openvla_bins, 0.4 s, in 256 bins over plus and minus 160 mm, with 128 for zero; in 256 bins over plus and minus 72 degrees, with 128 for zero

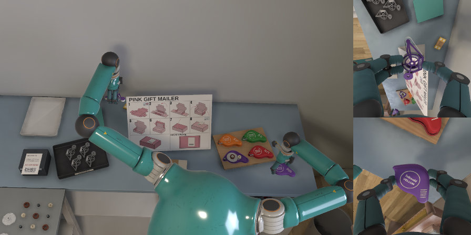R 495 240 1817, 0 61 79, 80 -48 37, 66, tips 0 -42 146, 12 40 147, -12 44 146. L -284 -95 1758, -4 61 79, 10 -79 61, 35, tips 0 28 130, 12 -24 131, -12 -24 130. Base. Camera 1652, 3 -62 -79

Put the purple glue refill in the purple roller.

128 128 128 128 128 128 102 128 128 128 128 128 128 128 128 128 215 143 119 128 125 124 40 128 128 128 128 128 128 128 128 128 128 128 128
